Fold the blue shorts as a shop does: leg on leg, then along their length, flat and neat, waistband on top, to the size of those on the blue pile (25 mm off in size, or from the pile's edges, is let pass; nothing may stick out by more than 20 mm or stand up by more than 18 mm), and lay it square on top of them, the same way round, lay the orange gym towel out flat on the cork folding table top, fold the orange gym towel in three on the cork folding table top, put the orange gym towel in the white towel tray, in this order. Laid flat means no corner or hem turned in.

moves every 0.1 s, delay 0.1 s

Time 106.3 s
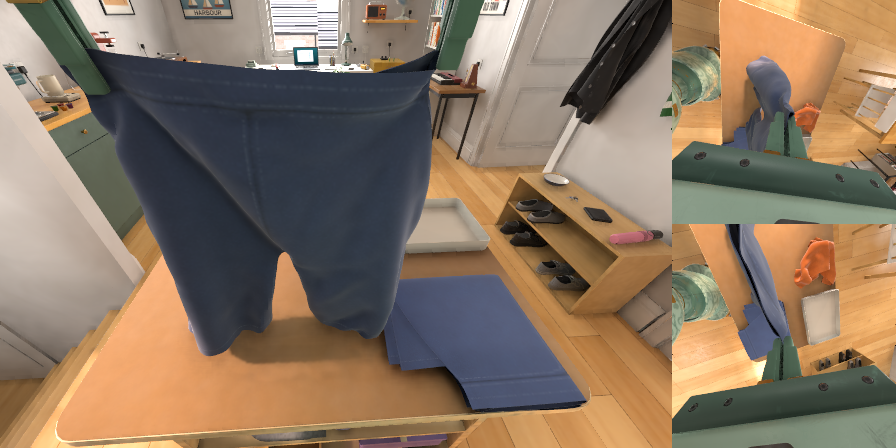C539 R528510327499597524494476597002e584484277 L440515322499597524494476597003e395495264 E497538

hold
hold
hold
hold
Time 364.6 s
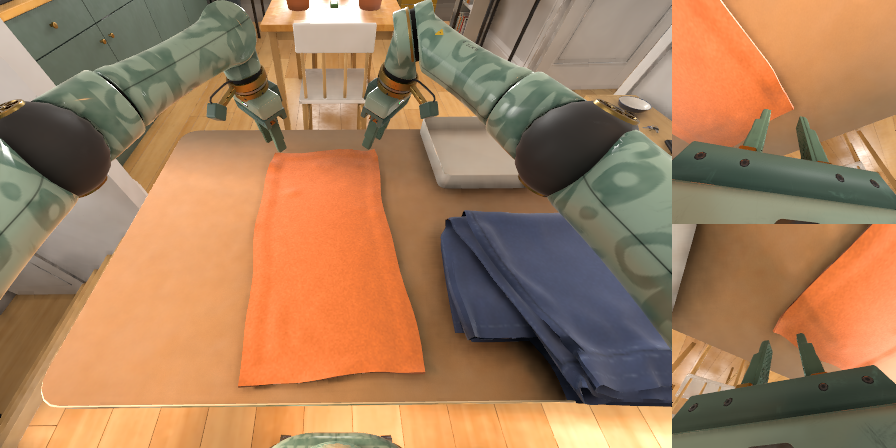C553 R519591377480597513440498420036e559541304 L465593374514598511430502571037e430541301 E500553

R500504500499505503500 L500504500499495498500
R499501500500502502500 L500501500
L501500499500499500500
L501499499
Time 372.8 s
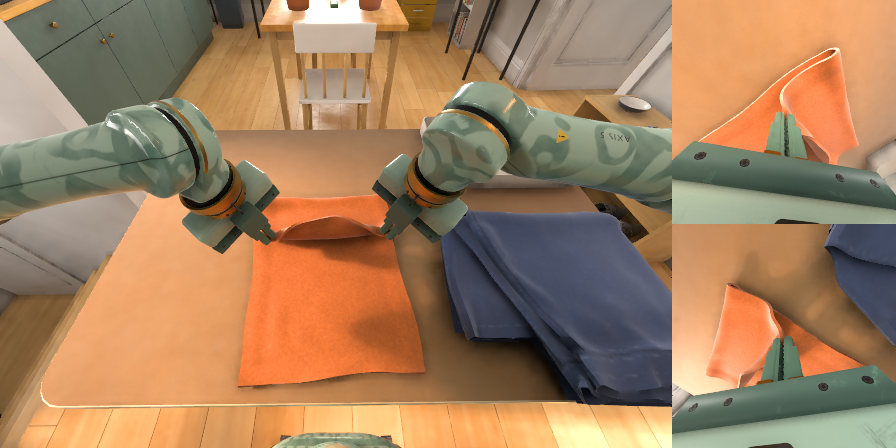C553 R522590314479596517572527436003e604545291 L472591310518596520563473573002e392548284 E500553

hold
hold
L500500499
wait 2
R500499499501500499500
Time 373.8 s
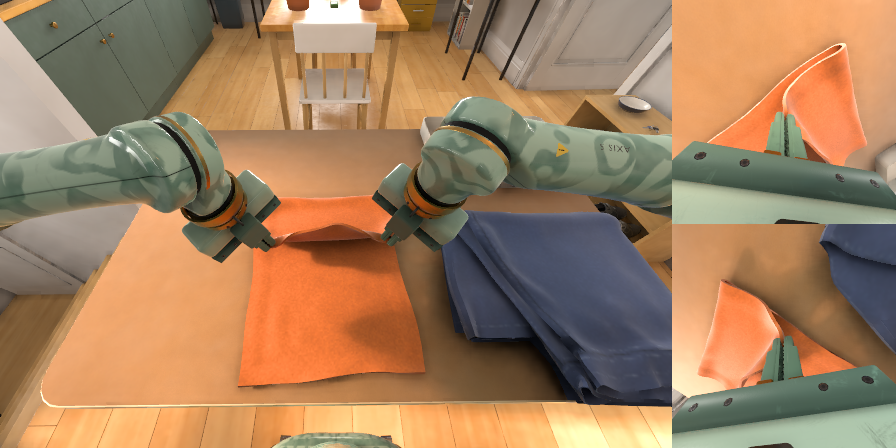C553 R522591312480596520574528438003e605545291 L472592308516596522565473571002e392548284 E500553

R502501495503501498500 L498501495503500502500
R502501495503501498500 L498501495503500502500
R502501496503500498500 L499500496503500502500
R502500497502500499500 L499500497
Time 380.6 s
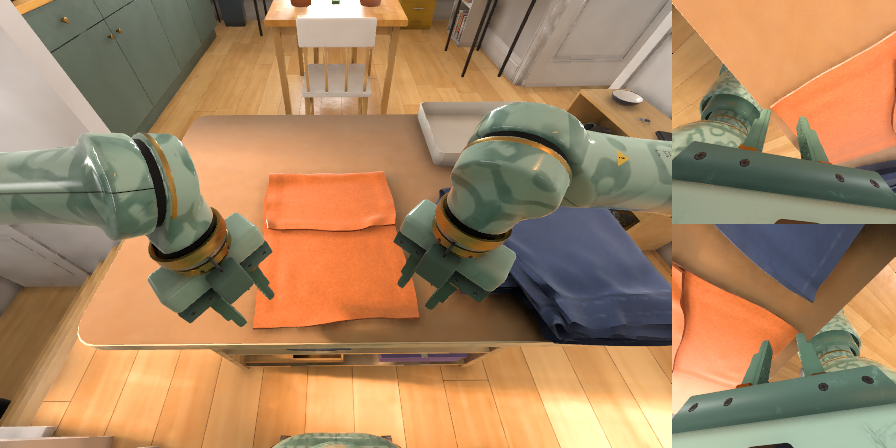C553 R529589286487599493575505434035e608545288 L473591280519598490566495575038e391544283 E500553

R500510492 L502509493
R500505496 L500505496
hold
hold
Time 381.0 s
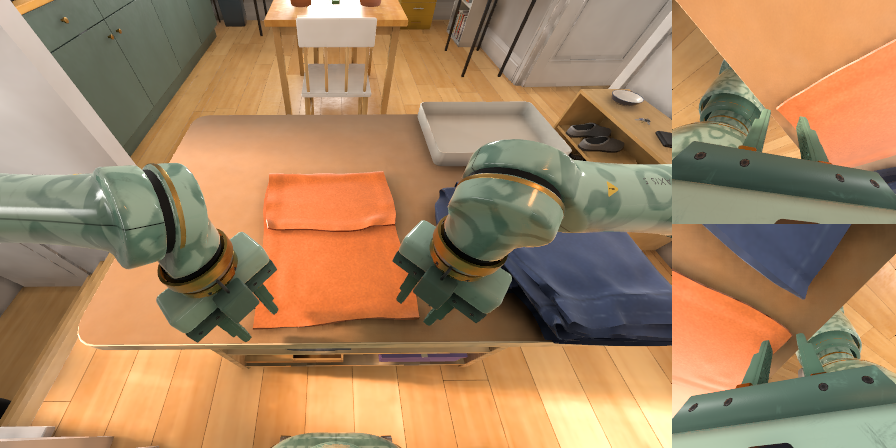C553 R529593283487599493575506434035e608548288 L474595277519598490566495575038e392547283 E500553

hold
R500503500 L501502499
R500506499 L502505499
R500508498 L502507499
R499508498 L502507498
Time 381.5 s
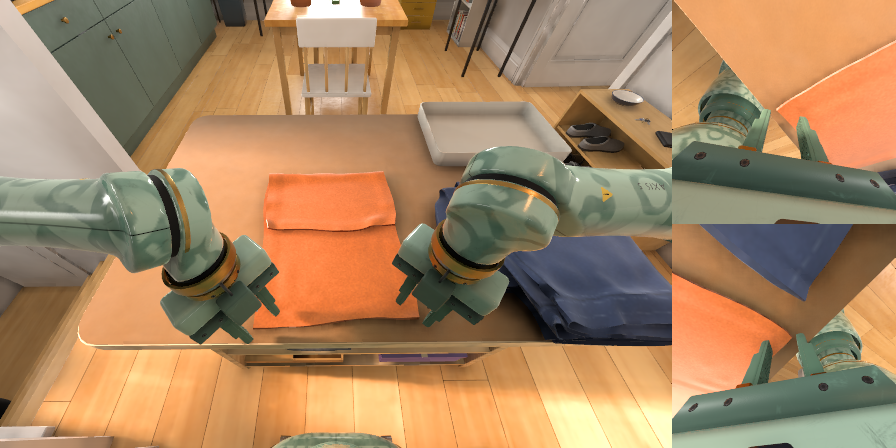C553 R529595283487599493575506434035e608549287 L474597277519598490566495575038e392548283 E500553

R499508499 L502507498
R500507499 L502506498
R500504499 L501503499
R500501499
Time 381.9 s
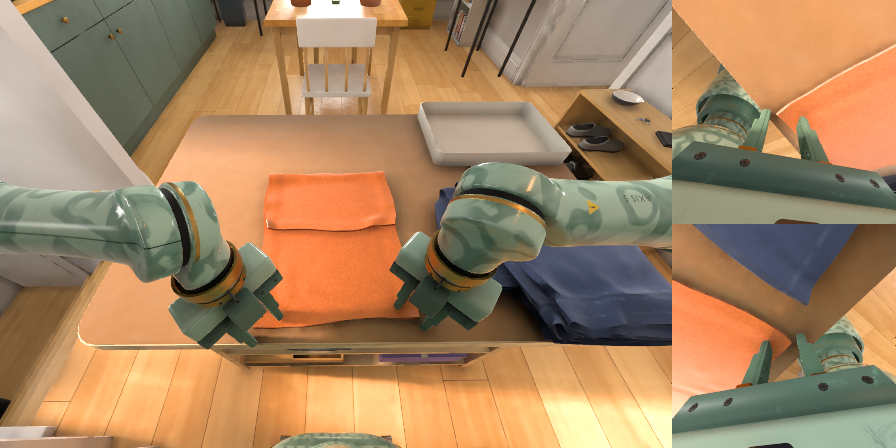C553 R529599283487599493575506434035e608551287 L475600277519598490566495575038e393551284 E500553

hold
hold
hold
L500501499
R500501500
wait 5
R500501499
hold
hold
R499501500499500500492 L501501501500500500492
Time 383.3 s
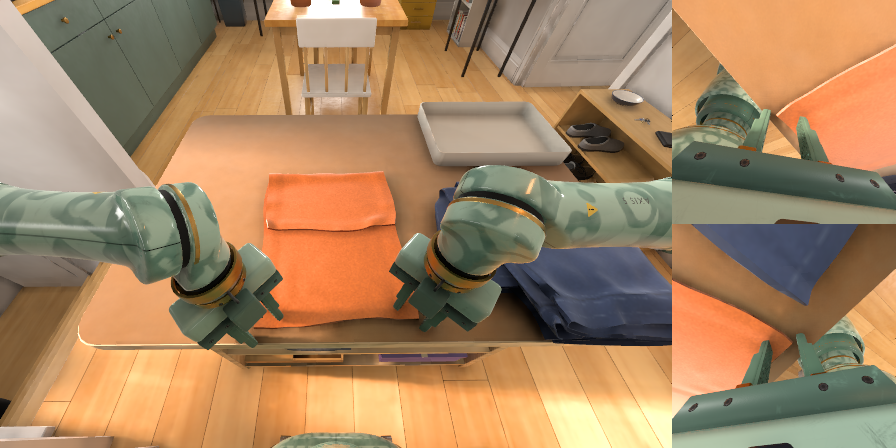C553 R529599283487599494575506434035e608551287 L475600277519598490566495575038e393551283 E500553

R498501501499500500487 L502501502500500500486
R498501502 L502500502
R498501502500500500495 L503500502500500500481
R497501502 L503501502
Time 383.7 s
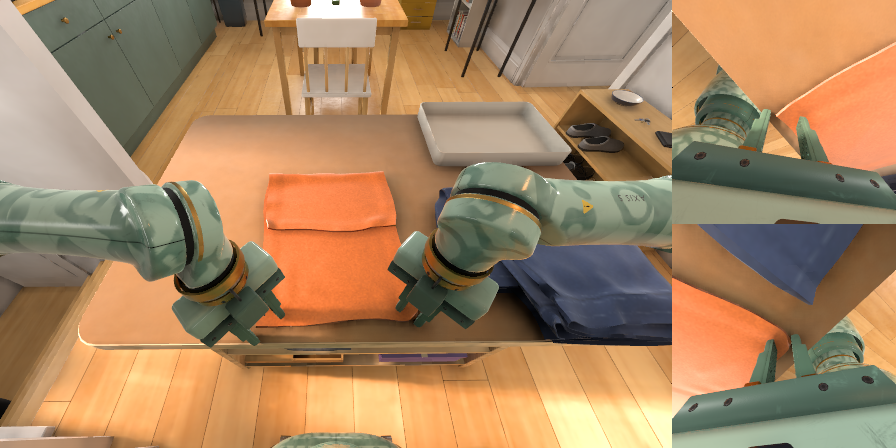C553 R528599283486599493575506434017e608551287 L475600277519598490566495575038e393551284 E500553

R498501502500500500495 L502501502500500500476
R498501502 L502501502
R498501502500500499494 L502501502500500500494
R497501502500500499494 L502501503500500500494
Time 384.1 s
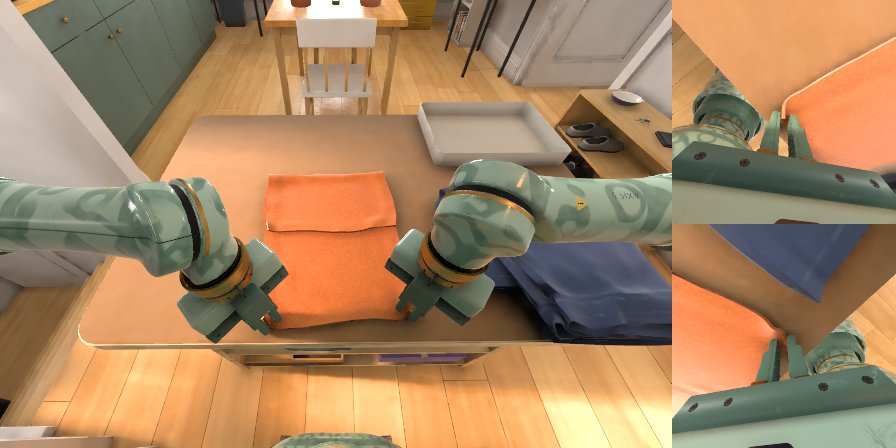C553 R527599284486599493575506434004e607551288 L477600279519598491566494575005e394551285 E500553

R498501502 L502501502
R498502502 L502501503
R498501502 L502501503
R498501502
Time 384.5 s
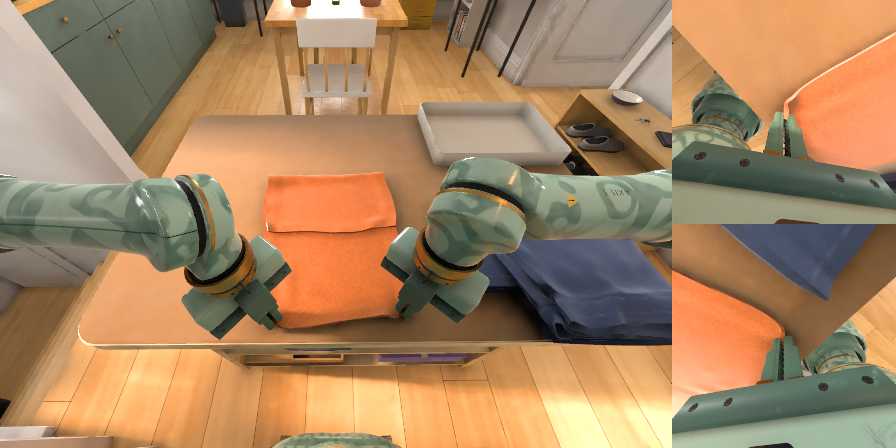C553 R526599285487599493575505434004e606551289 L477600280519598490566495575004e395551285 E500553

hold
hold
hold
R500497501498502502500 L500497501500499501500
R500492503497503503500 L499492503499497501500
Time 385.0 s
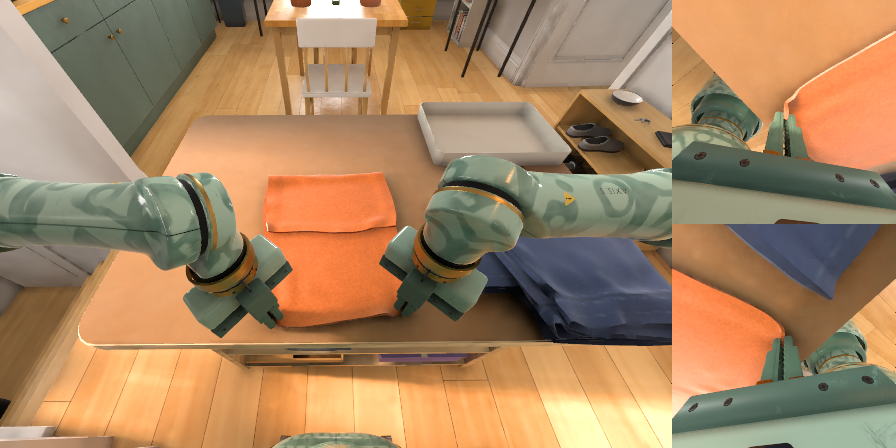C553 R526598285487599493575505434004e605551289 L478599280519598490566495575004e395551286 E500553

R501487507496505503500 L499487506499494500500
R501482510496508502500 L498482509499492500500
R500480512496510502500 L497480512497491500500
R500480514496510502500 L497480515496490499500
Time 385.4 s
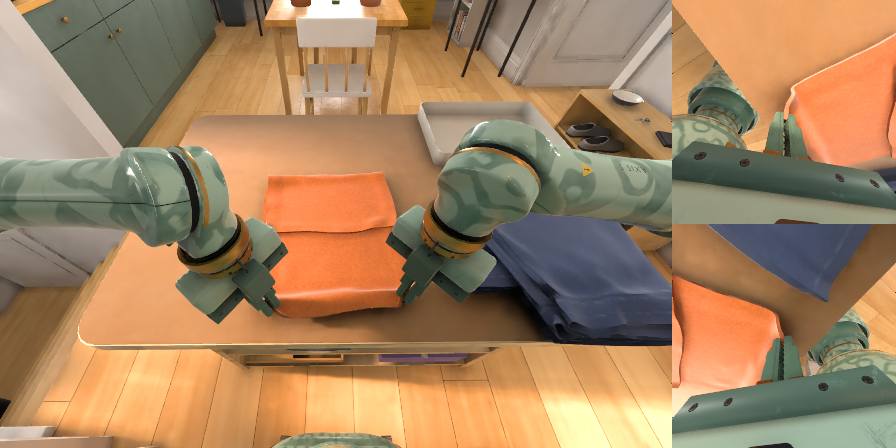C553 R526592289482598488568504427004e607550288 L477593283519598490558496581004e395546286 E500553

R500480516496510501500 L498480516496489498500
R500481517496511501500 L498481517497489498500
R499482517496512501500 L497483518497489499500
R499483518496512500500 L497483518496489499500
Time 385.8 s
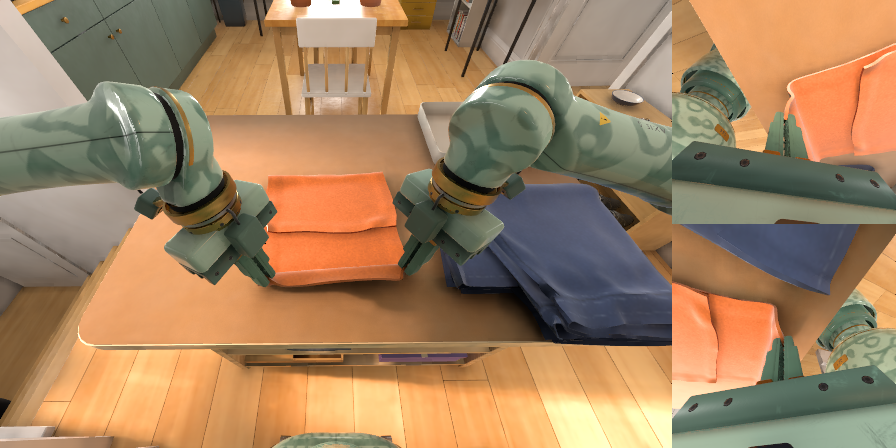C553 R526584296478596485555500417004e608547288 L476585291524596489544500590004e392540285 E500553

R500484519497512499500 L498484519496488500500
R500484520497513499500 L498484520496487500500
R499485521496514499500 L498484521496486501500
R498485522496514499500 L498485522496486501500
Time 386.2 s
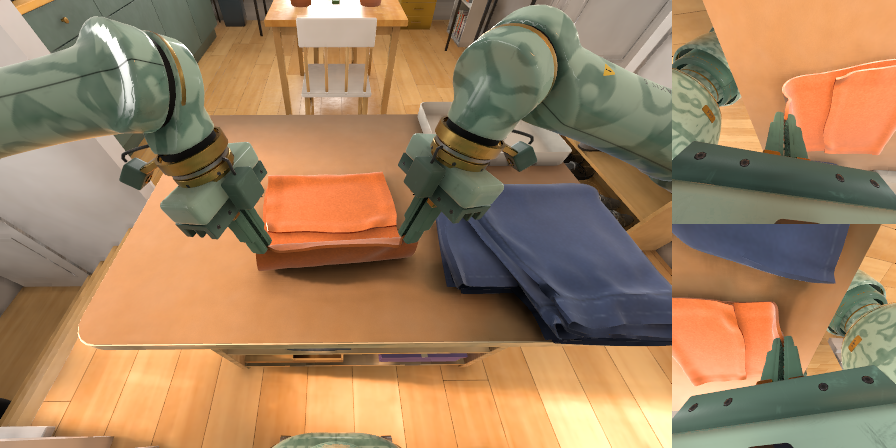C553 R526577305476596484538494408004e606544290 L475578299526596487526506596004e392535285 E500553

R499487522496514498500 L498487523496486501500
R499488523496514498500 L498488523496486501500
R499491522497514498500 L498491523496486501500
R499494522497514498500 L498494523496486501500
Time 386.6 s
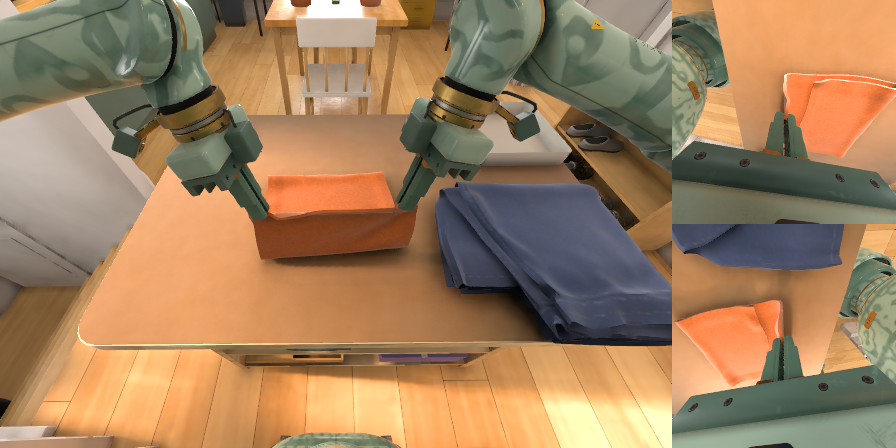C553 R525571315474595483517487402004e602540293 L474572310528595487505512599004e394531286 E500553

R499498522497514498500 L498498522496486502500
R499501522497514497500 L498500522496486503500
R499503521497514495500 L498503522496486504500
R498505521496514495500 L498506522496486505500
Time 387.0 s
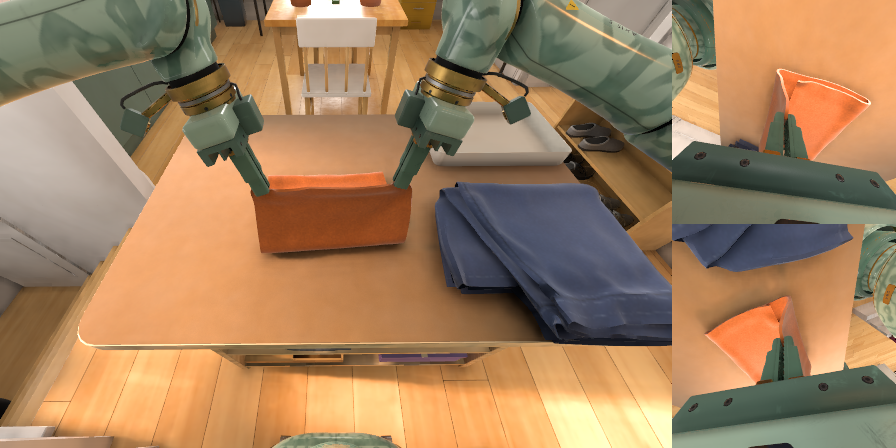C553 R524571324475595483496481402004e598539295 L473572320527595486483519597004e397528288 E500553

R498508522496514495500 L499508522497486504500
R499509522497514495500 L499509522497486504500
R499510520497514495500 L498510521496486504500
R498511520497514496500 L498510520496486504500
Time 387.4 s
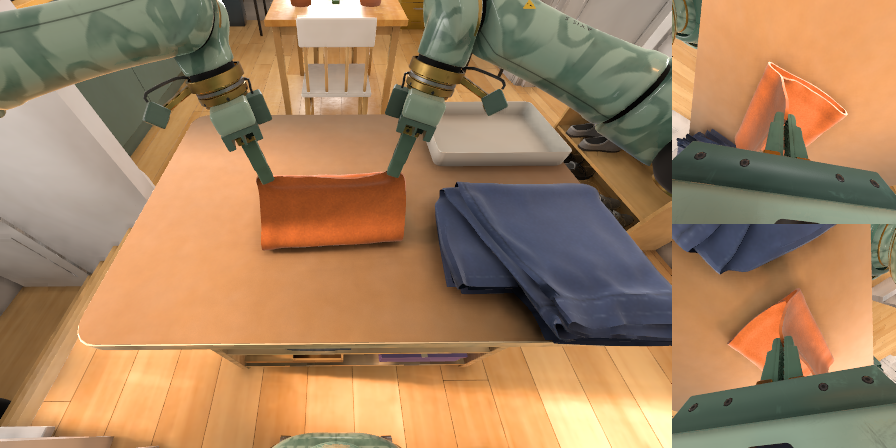C553 R524574334478596482473476407004e591538298 L472576330524596485462524589004e402528292 E500553

R498511520498513496500 L499511520497487504500
R499511520498513495500 L499511520497487504500
R499512519498511495500 L499512520497488504500
R498513518498510496500 L499514519498490504500
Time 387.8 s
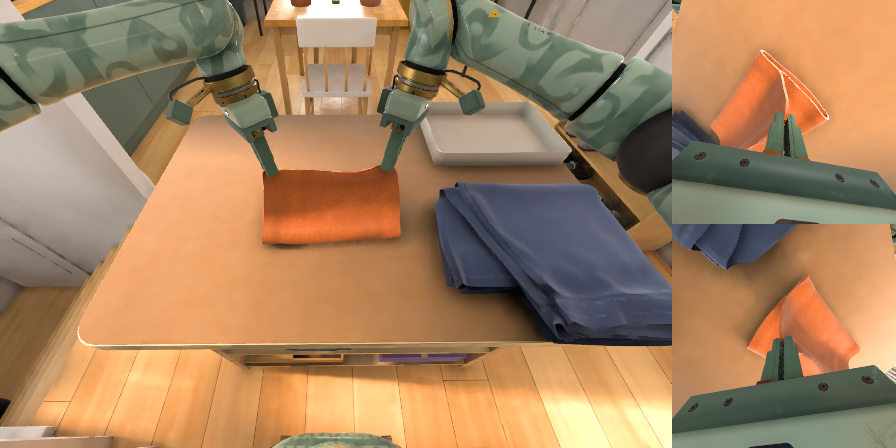C553 R523579343481596481454475415004e583538301 L471581339522596484443526578004e409528295 E500553

R498515518498510496500 L499516519498491504500
R499516518499509496500 L499516518498491504500
R499516516499508497500 L499515516498491503500
R499514514499507497500 L499514514499493503500
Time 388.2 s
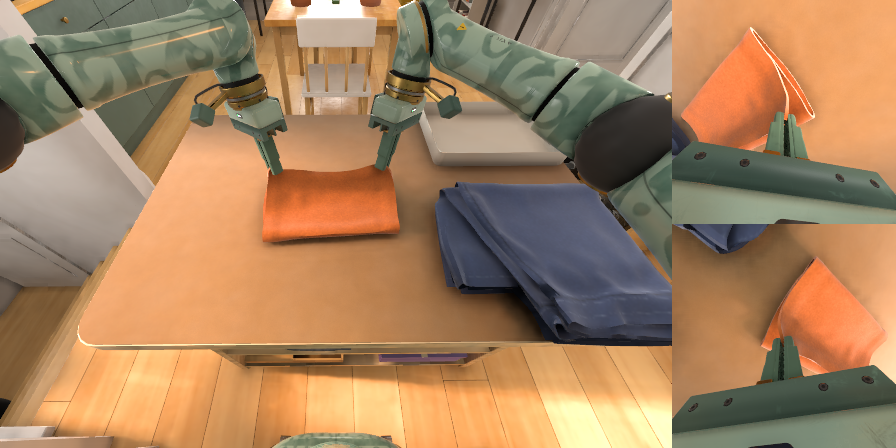C553 R522586351484597480441475423004e574539303 L470588347518597482432525568004e417531298 E500553

R499510510499506497500 L499511510499495502500
R500506506500504498500 L500507506500496501500
R500503503 L500503502
hold
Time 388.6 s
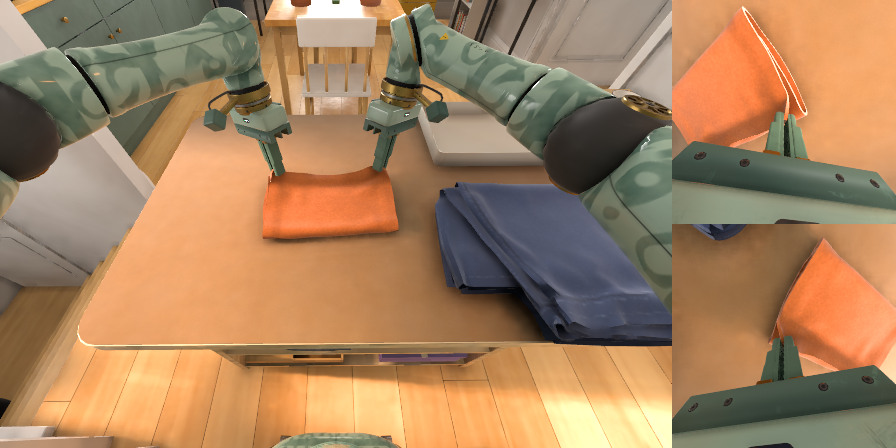C553 R522591355486597480434475429004e567540303 L470592351517597482426525562004e422534300 E500553

hold
R500499499
hold
L500499500
R500500500 L500501500
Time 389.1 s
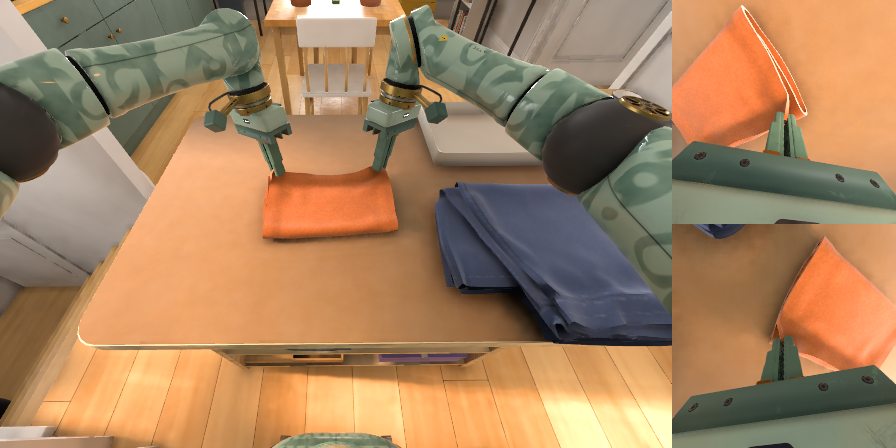C553 R522591355486597480435476428004e566540304 L470592351517597482426524563004e422534300 E500553

R500502500 L500502500
R500504501 L500504500
R500506502 L500506501
R499506501 L499506501
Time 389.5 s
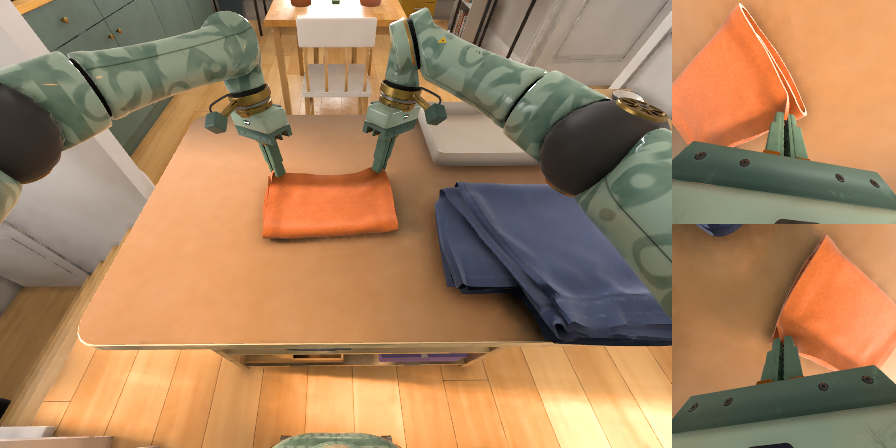C553 R522592356486597480435476428004e566541304 L470593352517597482426525563004e422535300 E500553

R500505501 L499505501
R500504501 L499504500
L500503500
hold
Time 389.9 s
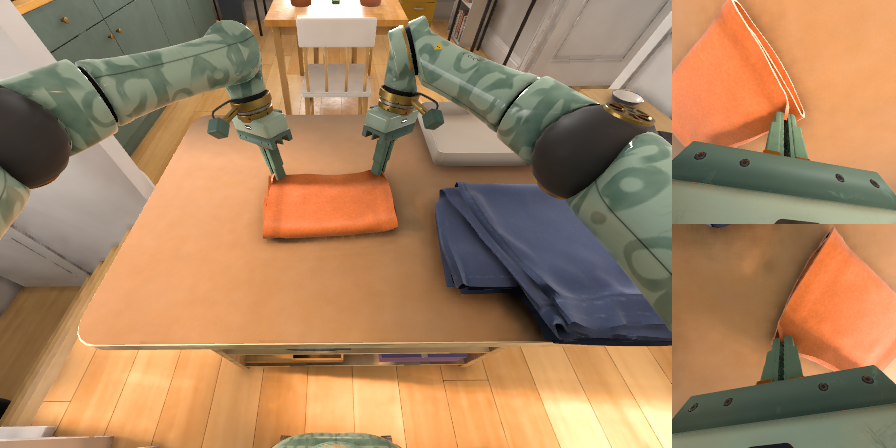C553 R521595357486597480435476428004e564542304 L469596352517597482426524563004e423536300 E500553

R500500499
hold
hold
R502498502500500500510 L498499501500500500509
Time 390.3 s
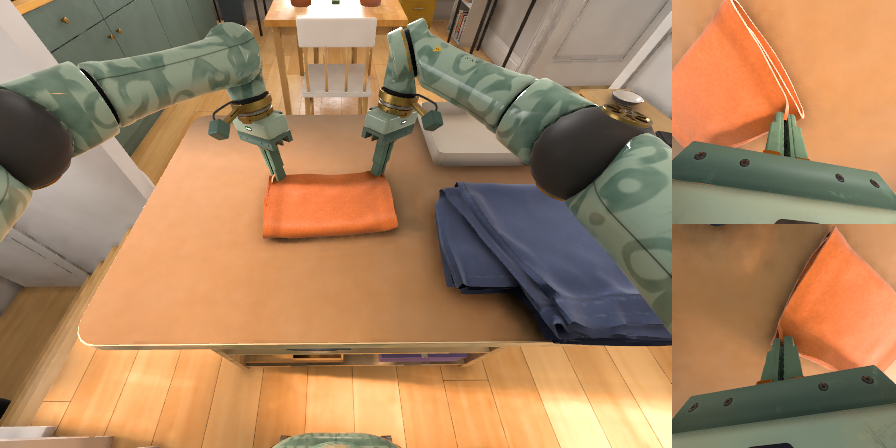C553 R521595356486597480435476428004e564542304 L470596352517597482426524563004e423536300 E500553

R503498503500500500519 L497498502500500500519
R503498503 L496497503
R504497503500500500508 L496497503500500500508
R504496503 L496497503
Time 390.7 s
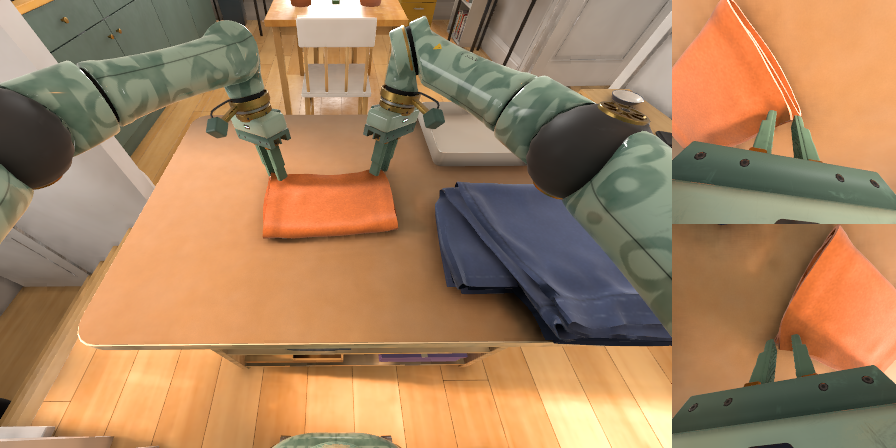C553 R522595358486597480435476428023e563541304 L468596353517597482426525563023e424536300 E500553

R504496503500500500504 L496497503500500501504
R503496503 L496496502
R503494503501500500506 L496494502500500500506
R503490503 L496490503
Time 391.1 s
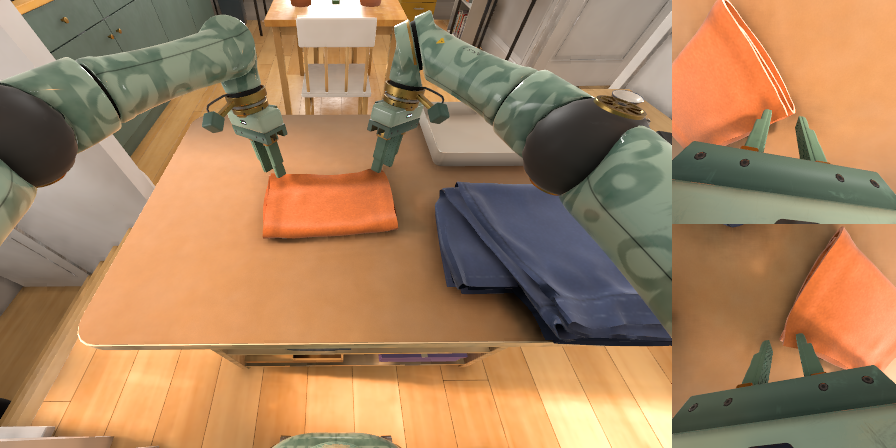C553 R524593359485597480435475428035e561540304 L467595355516597482426524563035e424536300 E500553

R503487503500500500506 L497487502500500500506
R502484502 L498484501
R501481500 L499481500
R499479498 L501479498
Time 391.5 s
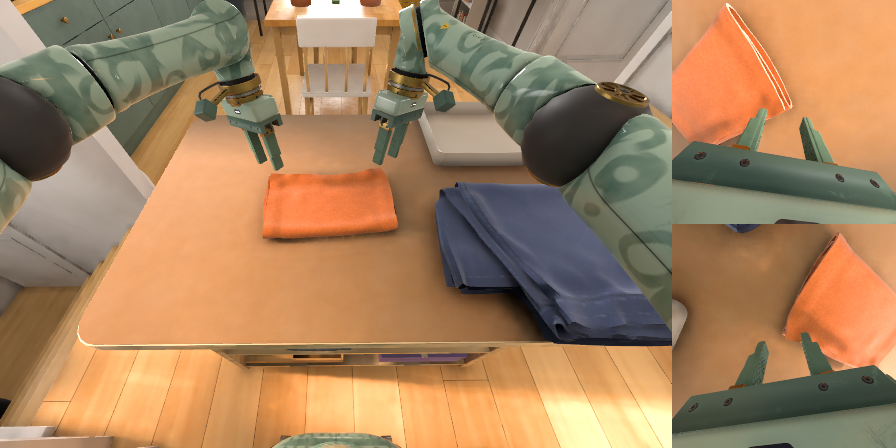C553 R525588361485597480435475428047e559536304 L465590356517597482426524563047e425533300 E500553

R498478497 L502478497
R497480496 L503480497
R498483497500500500503 L503484497500500500503
R499490498 L502490498
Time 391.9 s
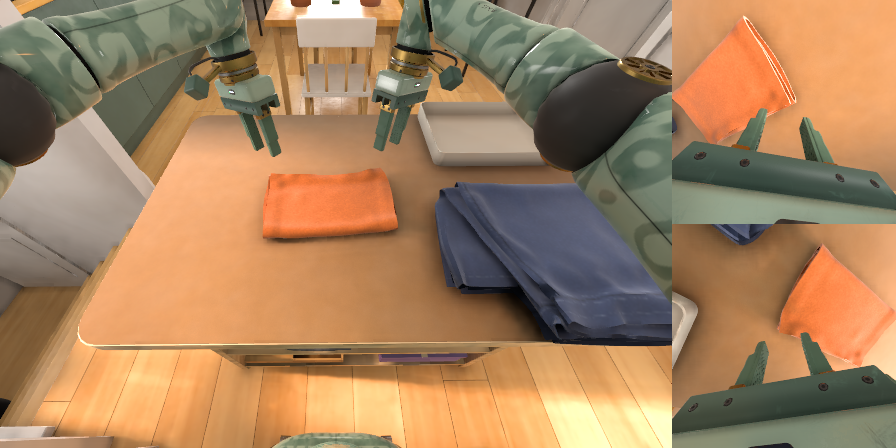C553 R524579360486597480435476428047e559532304 L466581355517597482426524563047e425529300 E500553

hold
L500499499
hold
hold
hold
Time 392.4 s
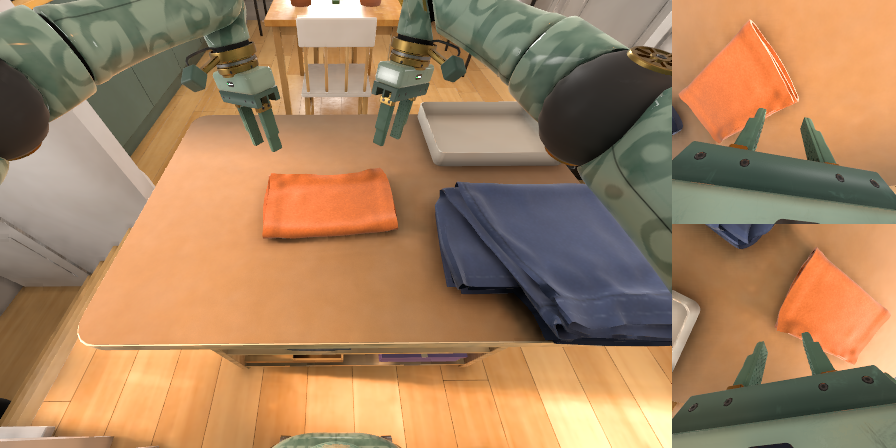C553 R524577360486597480435476428050e559530304 L466578355517597482426525563050e425528300 E500553

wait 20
R499500495502497500500 L501499496502503500500
R499500491504494500500 L501499491504506501500
R500500486506490499500 L502499486506510501500
R499499481507487499500 L503500481508513501500
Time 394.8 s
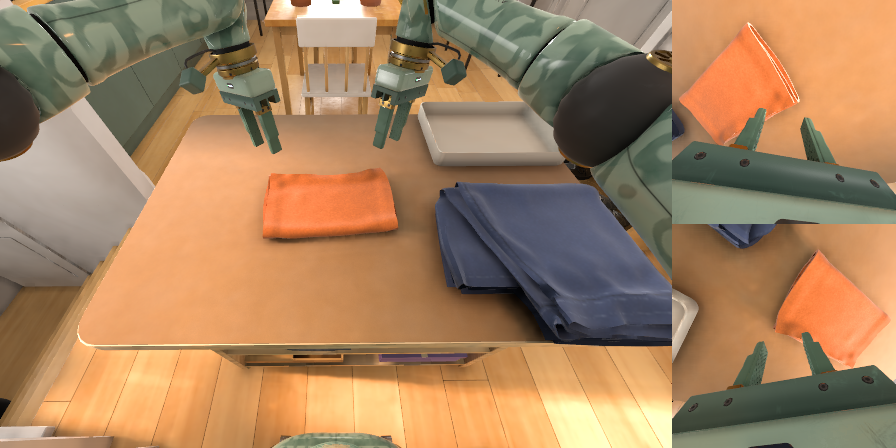C553 R524577358486598482438478425050e565531303 L467579353516597484429522567050e422527299 E500553

R498499477508485500500 L503500478509515502500
R498500476509484500500 L504499476509516502500
R498501475509484500500 L505500476509516502500
R498501475509483499500 L504501475509516502500
